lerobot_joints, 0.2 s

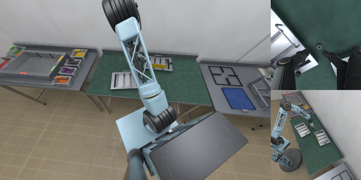R joints -7 42 -30 106 31 41 21, 688 -163 85, 0 1 -100, 49 -87 -1, 42, tips 0 -34 176, 30 119 162, 0 32 178, -30 123 159. Torso joints 551. Base. Camera 1 173 837, 46 -23 -86, -44 -90 0
{"j1.pos": -7.5, "j2.pos": 41.8, "j3.pos": -29.5, "j4.pos": 105.7, "j5.pos": 30.9, "j6.pos": 41.0, "j7.pos": 21.0, "grip.pos": 28, "thumb_x.pos": 0.0, "thumb_y.pos": -33.7, "thumb_z.pos": 175.7, "index_x.pos": 30.3, "index_y.pos": 118.7, "index_z.pos": 162.2, "middle_x.pos": 0.0, "middle_y.pos": 31.6, "middle_z.pos": 178.0, "ring_x.pos": -30.3, "ring_y.pos": 122.6, "ring_z.pos": 158.9, "t1.pos": 551.3, "forward.pos": 0.0, "left.pos": 0.0, "turn_left.pos": 0.0}

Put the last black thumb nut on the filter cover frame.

{"j1.pos": -5.7, "j2.pos": 42.7, "j3.pos": -27.0, "j4.pos": 104.0, "j5.pos": 29.0, "j6.pos": 40.6, "j7.pos": 14.6, "grip.pos": 28, "thumb_x.pos": 0.0, "thumb_y.pos": -33.6, "thumb_z.pos": 175.6, "index_x.pos": 30.3, "index_y.pos": 123.6, "index_z.pos": 157.0, "middle_x.pos": 0.0, "middle_y.pos": 31.2, "middle_z.pos": 177.9, "ring_x.pos": -30.3, "ring_y.pos": 125.5, "ring_z.pos": 156.1, "t1.pos": 551.3, "forward.pos": 0.0, "left.pos": 0.0, "turn_left.pos": 0.0}
